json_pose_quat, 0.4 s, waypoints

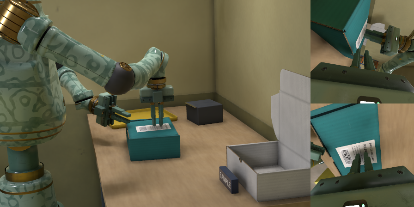R 453 -10 944, -1 2 -100, 100 -7 -1, 12. L 355 42 954, 64 -73 -21, 16 -14 98, 12. Base. Camera 159 -1687 1377, 17 96 -21, 98 -18 -5
{"right": {"position": [0.453, -0.010, 0.944], "rotation": [0.009, -0.732, -0.682, -0.001], "gripper": 0.012}, "left": {"position": [0.355, 0.042, 0.954], "rotation": [0.590, 0.725, 0.285, 0.213], "gripper": 0.012}, "base": [0.000, 0.000, 0.000]}

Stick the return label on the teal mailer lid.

{"right": {"position": [0.429, -0.008, 0.933], "rotation": [0.010, -0.732, -0.681, -0.001]}, "left": {"position": [0.326, 0.073, 1.007], "rotation": [0.571, 0.739, 0.292, 0.206]}}
